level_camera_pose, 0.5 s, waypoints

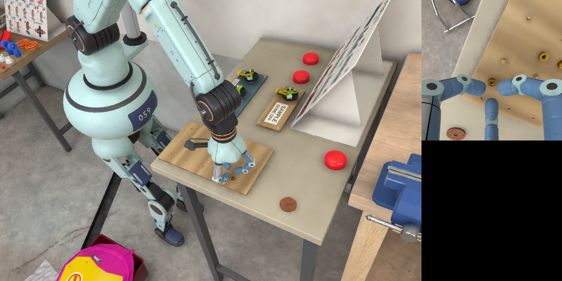R -58 717 555, 0 100 1, 58 -1 82, 18, tips 0 -17 133, 15 8 132, -15 8 133. Base. Camera 744, -11 72 68, 99 16 0
R486679389500600501558499582018t500500500i500500500m500500500 B500500500

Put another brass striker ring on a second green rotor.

R486686389499600501557500582019
